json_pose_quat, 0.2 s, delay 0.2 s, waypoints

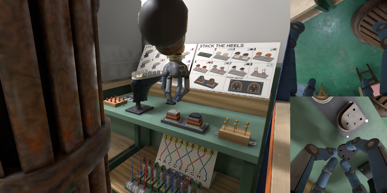R 517 -220 89, 1 -2 -100, 30 95 -1, 21, tips 0 -18 177, 39 -3 180, -5 24 178, -17 0 176. L 348 353 277, 0 0 -100, 0 -100 0, 195, tips 0 110 179, 110 0 179, 0 -110 179, -110 0 179. Base. Camera -295 -320 321, 92 29 -27, 30 -96 0
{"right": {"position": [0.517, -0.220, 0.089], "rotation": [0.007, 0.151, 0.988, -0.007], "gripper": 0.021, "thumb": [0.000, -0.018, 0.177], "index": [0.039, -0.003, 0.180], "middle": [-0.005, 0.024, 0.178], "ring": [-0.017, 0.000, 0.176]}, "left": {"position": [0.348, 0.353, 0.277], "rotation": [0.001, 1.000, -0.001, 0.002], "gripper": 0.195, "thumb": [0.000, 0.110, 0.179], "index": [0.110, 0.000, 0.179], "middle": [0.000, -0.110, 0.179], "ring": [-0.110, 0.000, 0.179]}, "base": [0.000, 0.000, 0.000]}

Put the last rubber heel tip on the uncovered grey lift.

{"right": {"position": [0.486, -0.223, 0.103], "rotation": [0.018, -0.129, 0.992, -0.005], "gripper": 0.007, "thumb": [0.000, -0.018, 0.176], "index": [0.029, 0.000, 0.176], "middle": [0.000, 0.018, 0.176]}, "left": {"position": [0.347, 0.353, 0.277], "rotation": [0.000, 1.000, 0.000, 0.000]}}
